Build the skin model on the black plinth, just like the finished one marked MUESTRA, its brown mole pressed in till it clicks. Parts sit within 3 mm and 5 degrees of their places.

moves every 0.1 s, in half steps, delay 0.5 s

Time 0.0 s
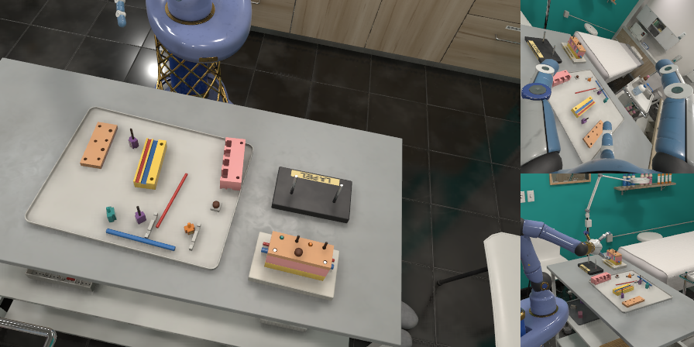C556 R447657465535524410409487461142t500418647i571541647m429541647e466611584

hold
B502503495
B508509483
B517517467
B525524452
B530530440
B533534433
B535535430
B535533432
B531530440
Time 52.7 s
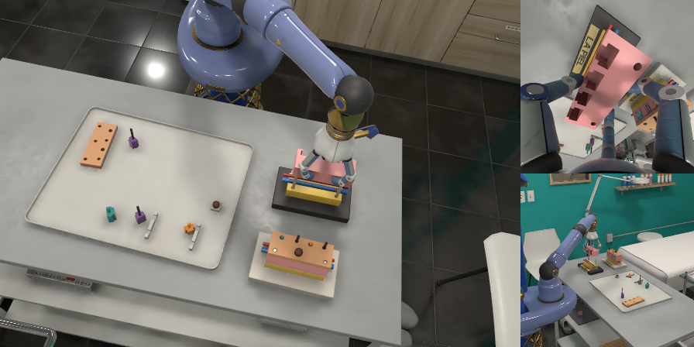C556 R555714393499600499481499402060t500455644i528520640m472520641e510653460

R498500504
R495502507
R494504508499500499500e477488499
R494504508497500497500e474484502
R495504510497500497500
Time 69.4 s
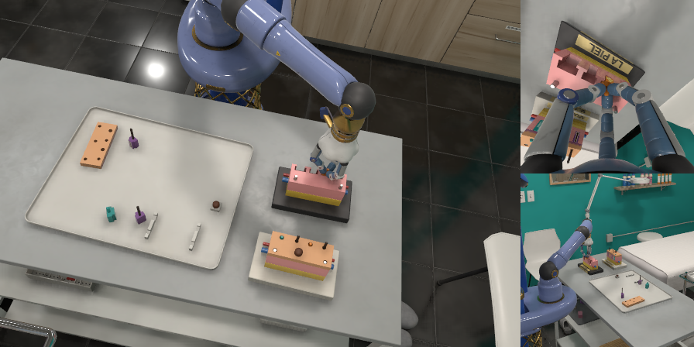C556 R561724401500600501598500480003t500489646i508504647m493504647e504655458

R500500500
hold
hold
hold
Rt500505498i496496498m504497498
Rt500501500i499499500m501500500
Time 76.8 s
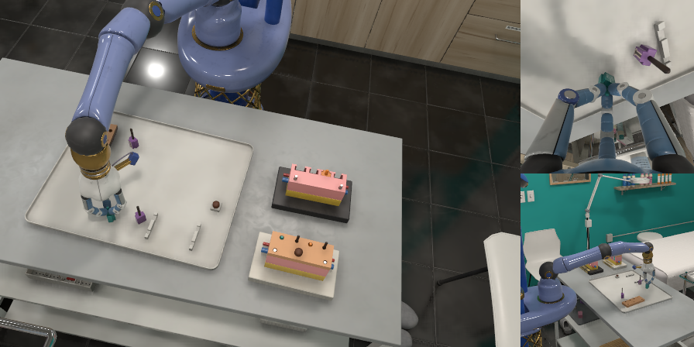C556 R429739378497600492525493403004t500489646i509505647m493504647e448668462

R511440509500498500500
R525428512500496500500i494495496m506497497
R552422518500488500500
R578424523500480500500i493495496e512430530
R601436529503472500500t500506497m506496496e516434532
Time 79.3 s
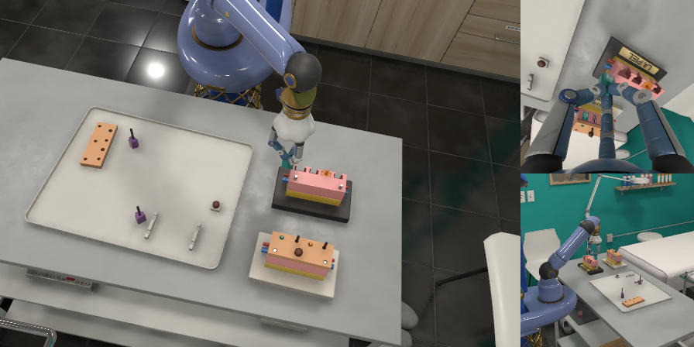C556 R537712403505600494598494480003t500490646i509505647m493504646e481639467

hold
R499500499503500500500
R499502499506500503500
R500506497507500505500
R501506499505500506500
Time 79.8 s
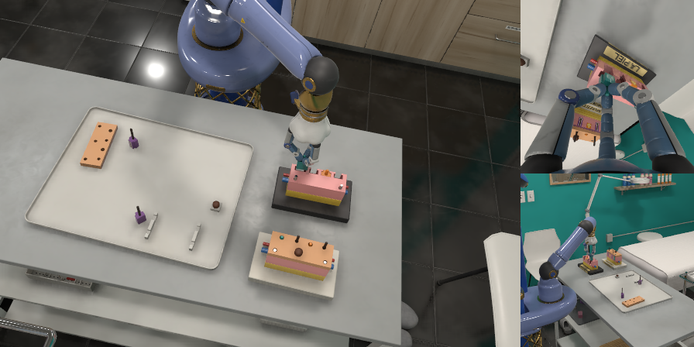C556 R544716404506600493598493481003t500490646i509505647m493504646e485640466

R499506499504500504500
R500504500
R500504500
Rt500507496i493493495
R499504501
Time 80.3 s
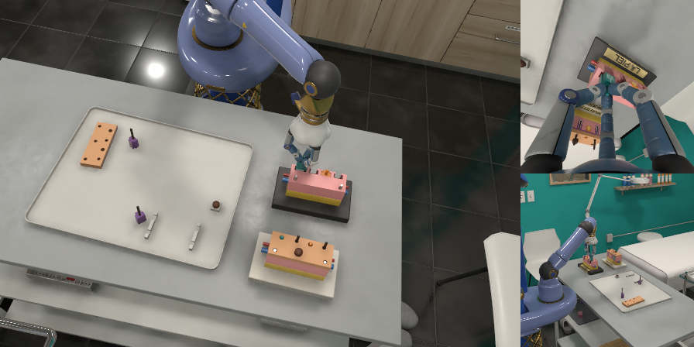C556 R544716404504600497598496481003t500490646i509505647m493504646e487642464

R499504501
R500504500
R500508500
R500510500
R500510500e496510493
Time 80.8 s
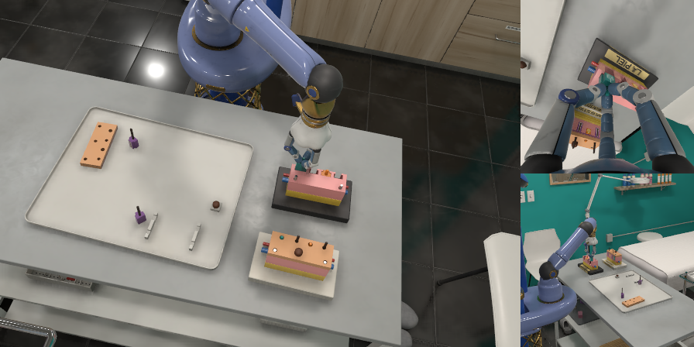C556 R544718404502600499598498481003t500490646i509505647m493504646e488643463

R500510500
R500512500
R500512500
R500512500
R500510500
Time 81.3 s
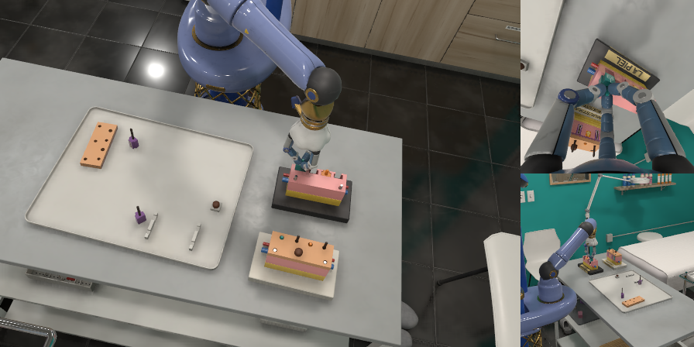C556 R544720404502600499598498481003t500490646i509504647m493504646e488644463

R501510501
R500510500
R500512500
R500508500
hold
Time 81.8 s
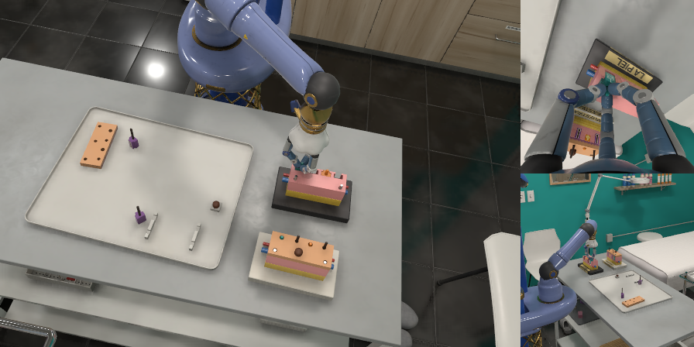C556 R544723404502600499598498481003t500490646i509504647m493504646e487645462

hold
hold
hold
R500500500
Ri492494495m506496497
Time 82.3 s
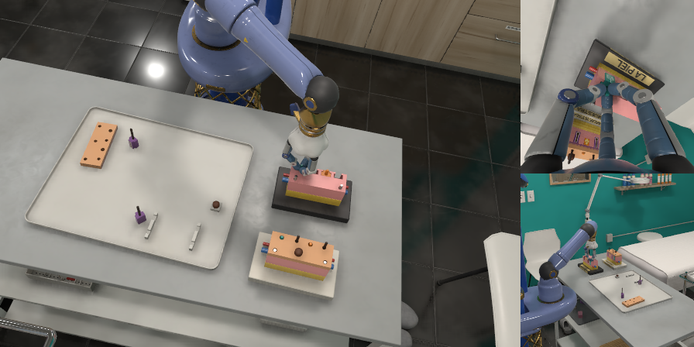C556 R544725404502600499598498481004t500489646i509505647m492504646e487646461

hold
Rt500505498i494496497m504498498
Rt500501499i498499499m501499499
Rt500499500i501500500m500501500
Rt500499500i501500500m499501500
Rt500498500i502501500m498501500
Rt500498500i502501500m498501500
Rt500496500i503502500m497502500
Rt500497500
Ri502501500
hold
R500496500
R500480500
R494464497t500497500i503502500m496502500
R478458491497500503500m495503500
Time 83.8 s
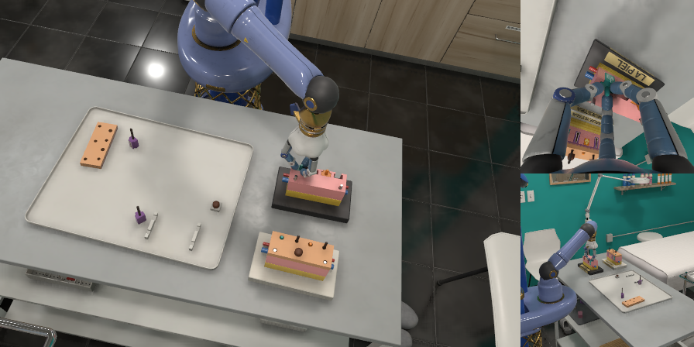C556 R544725404502600499598498481013t500484646i513507647m489506647e487646461

R457464480490500510500
R436478466471500524500
R424494459455500539500
R420500457447500549500i500501500
R417502457446502556500e537470528
R415504459448502562500e546490512
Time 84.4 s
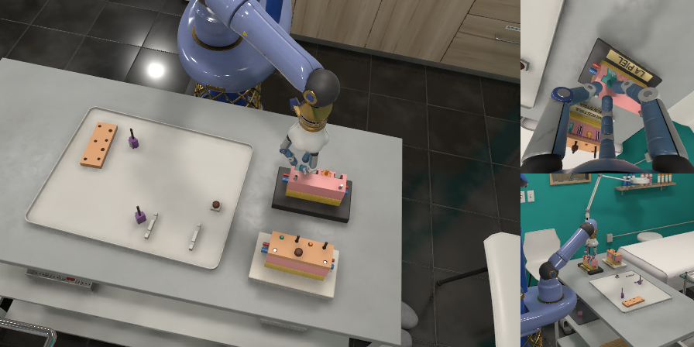C556 R542719403502600498598498481018t500482646i515508647m486508647e487644463

R413504456455504561500e545508496
R403502454473504550500e525518485
R390502455491506538500e498522480
R380500459506508524500e475520482
R377500464515508510500e457514486
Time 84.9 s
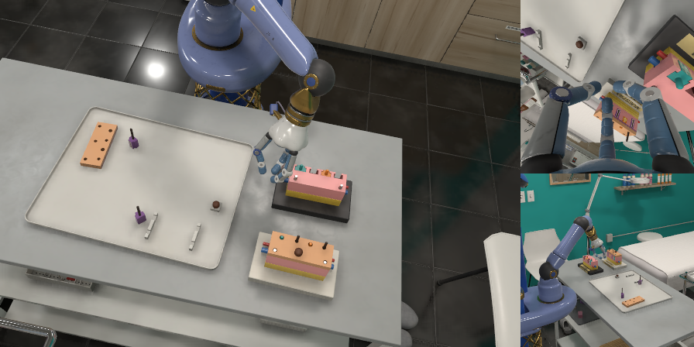C556 R522717392468587463594525477022t500481646i516509647m483510647e490634471

R378498474530506486500e427506494
R382496481541506462500e402506498
R389494486545502445500e388520497
R396498488542500437500e389544489
R403502489538498435500e400570481
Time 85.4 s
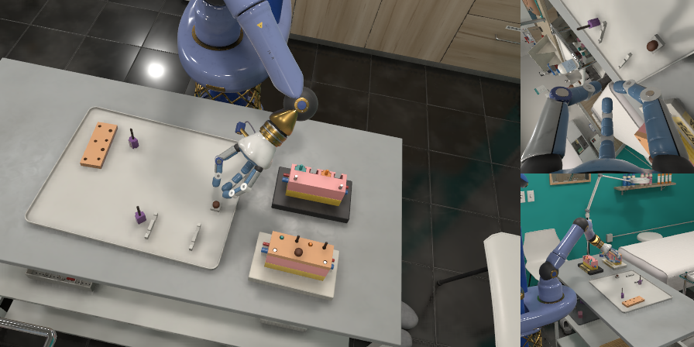C556 R494716381436561452577555467022t500481646i516510647m483510647e493638468

R410510491531498439500
R420522493522500450500
R438534495514500462500
R465540497508500479500
R487536501
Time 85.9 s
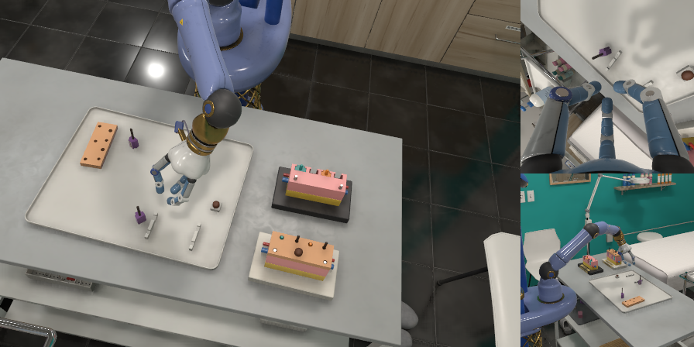C556 R464717377461590480592535480022t500481646i516510647m483510647e469643466

R499520501
R501508501500500500500
hold
hold
R500498500
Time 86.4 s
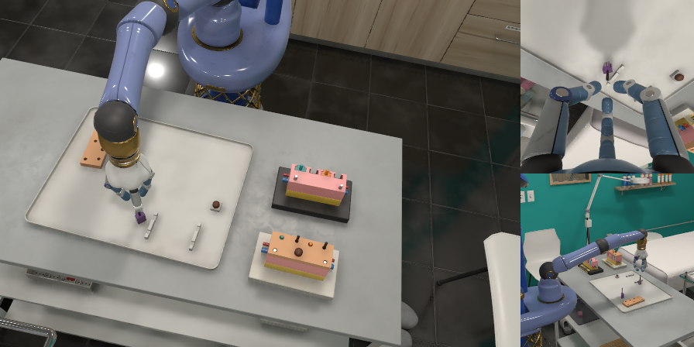C556 R447723376501600497599499484022t500481646i516510647m483510647e457664459

Ri499499500m501500500
R500504500i499499499m501499499
R501512499t500503499i494497498m506497498
R502518496t500502500i498499500m502499500
R503524497501500501500i498499499m502499499
R501530499t500504499i495497498m505497498
R500532500t500499500i500499500m500499500
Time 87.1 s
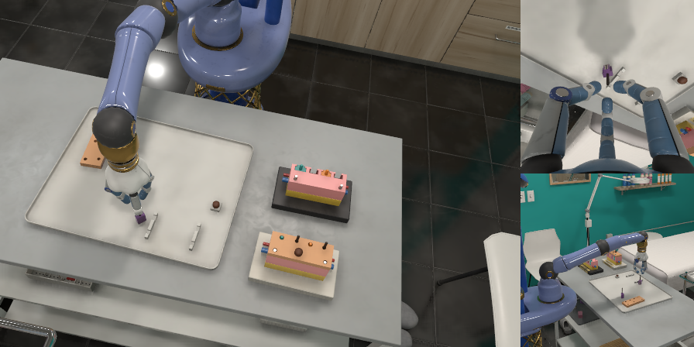C556 R447726376501600497599499484022t500481646i516510647m483510647e456665459

R500530500t500503499i496498499m504498499
R500526500t500498501i503502502m497502502
R500520500t500502500i499499500m501499500
R499514501t500499501i503502501m497502501
R500508500i502501501m498501501
